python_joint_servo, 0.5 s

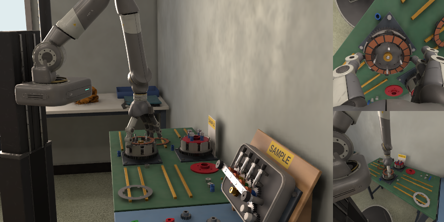R joints -25 37 8 134 -26 11 -21, 367 197 95, -1 1 -100, 30 95 1, 133, tips 0 -82 176, 30 95 176, 0 75 178, -30 98 175. Torso joints 931. Base. Camera 1012 -1365 594, -31 93 -22, 95 32 -1
arm.servo_j([-0.432, 0.644, 0.136, 2.344, -0.462, 0.197, -0.366])
arm.gripper.move(0.133)
arm.move_thumb(0.000, -0.082, 0.176)
arm.move_index(0.030, 0.095, 0.176)
arm.move_middle(0.000, 0.075, 0.178)
arm.move_ring(-0.030, 0.098, 0.175)
torso.move(0.931)
base.move(0.000, 0.000, 0.000)

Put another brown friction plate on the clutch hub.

arm.servo_j([-0.463, 0.700, 0.100, 2.328, -0.459, 0.143, -0.341])
arm.gripper.move(0.119)
arm.move_thumb(0.000, -0.075, 0.177)
arm.move_middle(0.000, 0.065, 0.179)
arm.move_ring(-0.030, 0.097, 0.176)
